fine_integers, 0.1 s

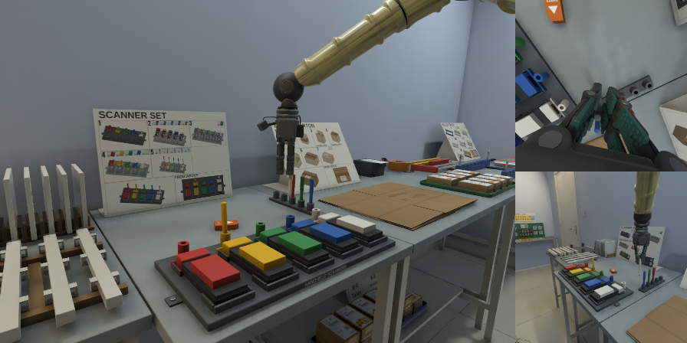R 766 -342 140, 1 -1 -100, 62 -79 1, 11. Base. Camera 187 332 297, 71 -68 -19, -69 -72 2
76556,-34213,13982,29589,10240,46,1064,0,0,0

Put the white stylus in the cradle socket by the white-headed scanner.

71758,-33316,14635,29662,10265,-75,0,7,4,3
